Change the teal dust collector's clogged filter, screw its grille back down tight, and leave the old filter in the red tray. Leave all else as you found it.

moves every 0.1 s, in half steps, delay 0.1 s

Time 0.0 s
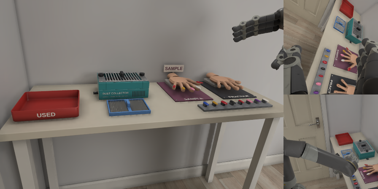C522 R604516416424565496459457580152t500408676i530590678m500590678r470590678e662427331

hold
B500500503
B500500512
B500500525
R499500498 B500500537
B500500547
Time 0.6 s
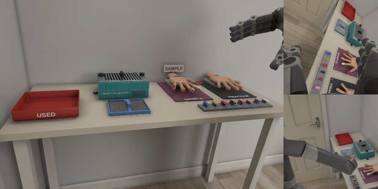C522 R598516411424564490453457577152t500408676i530590678m500590678r470590678e662427330

B500500556
R497500499 B500500563
B500500569
B500500573
B500500575
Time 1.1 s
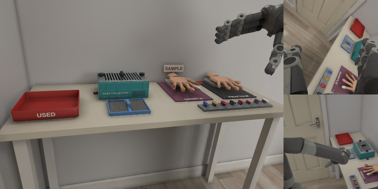C522 R580516392428565474438457565152t500408676i530590678m500590678r470590678e661427327

B500500575
B500500573
B500500568
B500500562
B500500554
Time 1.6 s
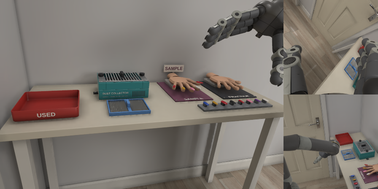C522 R565516363438565455422457545152t500408676i530590678m500590678r470590678e661427323

B500500544
B500500534
R502500502 B500500523
B500500511
B503500502
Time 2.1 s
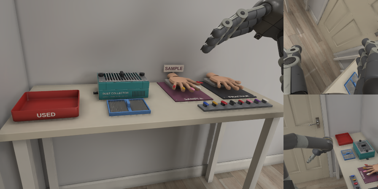C522 R561516348445565447417457534152t500408676i530590678m500590678r470590678e661427321

R500500502 B511500499
B521500499
B531500500
B539500500
B547500500
